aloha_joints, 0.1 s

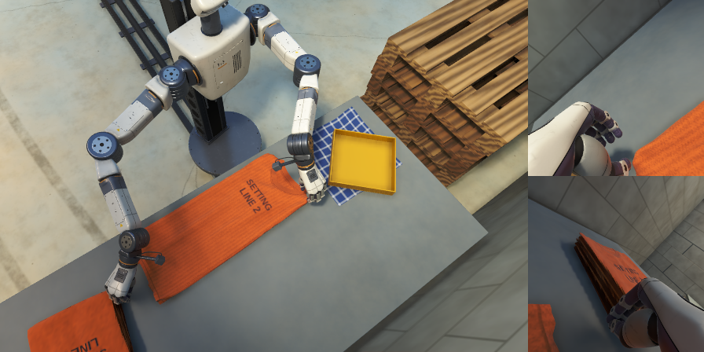R joints 84 86 -99 66 36 -46 79, 480 -842 835, 15 -35 -93, 36 -85 38, 0, tips 14 48 122, 20 53 126, 5 50 125, -13 51 122, -27 52 109. L joints 94 -11 -88 46 65 -67 47, 686 -159 902, 0 0 -100, -97 26 0, 31, tips 15 -24 124, 21 -70 125, 4 -70 125, -13 -69 122, -28 -72 110. Torso joints 554. Base. Camera 845 -584 2006, -27 30 -91, 73 69 2
[1.635, -0.191, -1.530, 0.809, 1.138, -1.165, 0.819, 0.32, 0.015, -0.024, 0.124, 0.021, -0.070, 0.125, 0.004, -0.070, 0.125, -0.013, -0.069, 0.122, -0.028, -0.072, 0.110, 1.473, 1.496, -1.724, 1.146, 0.625, -0.803, 1.370, 0.00, 0.014, 0.048, 0.122, 0.020, 0.053, 0.126, 0.005, 0.050, 0.125, -0.013, 0.051, 0.122, -0.027, 0.052, 0.109, 0.554, 0.000, 0.000, 0.000]

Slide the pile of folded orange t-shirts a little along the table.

[1.634, -0.192, -1.530, 0.807, 1.138, -1.165, 0.819, 0.32, 0.015, -0.023, 0.124, 0.021, -0.070, 0.126, 0.004, -0.070, 0.125, -0.013, -0.069, 0.122, -0.028, -0.072, 0.110, 1.468, 1.495, -1.725, 1.126, 0.636, -0.783, 1.359, 0.00, 0.019, 0.075, 0.106, 0.019, 0.032, 0.116, 0.005, 0.042, 0.120, -0.013, 0.051, 0.122, -0.028, 0.053, 0.109, 0.554, 0.000, 0.000, 0.000]
